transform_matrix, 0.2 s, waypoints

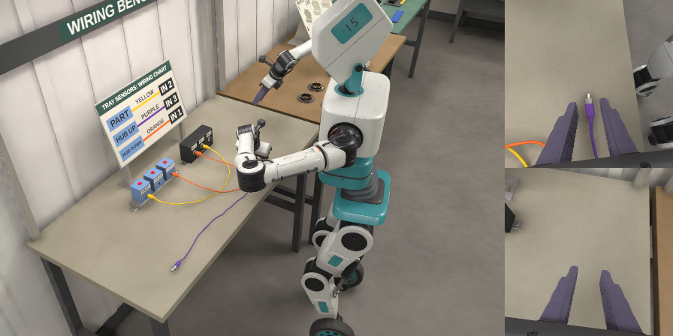R 479 -290 1010, 49 -12 -87, -23 -97 0, 34. L 378 19 911, -7 -51 -86, -99 14 0, 33. Base. Camera -19 1506 2106, 22 -75 -62, -96 -28 0
right matrix: 0.842 -0.234 0.487 0.479 -0.203 -0.972 -0.116 -0.290 0.500 -0.001 -0.866 1.010; gripper: 0.034
left matrix: -0.122 -0.990 -0.073 0.378 -0.850 0.142 -0.507 0.019 0.513 0.000 -0.859 0.911; gripper: 0.033
base: 0.000 0.000 0.000

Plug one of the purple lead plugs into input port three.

right matrix: 0.842 -0.234 0.486 0.479 -0.203 -0.972 -0.116 -0.290 0.500 -0.001 -0.866 1.009
left matrix: -0.122 -0.990 -0.073 0.378 -0.850 0.142 -0.507 0.019 0.512 0.000 -0.859 0.890
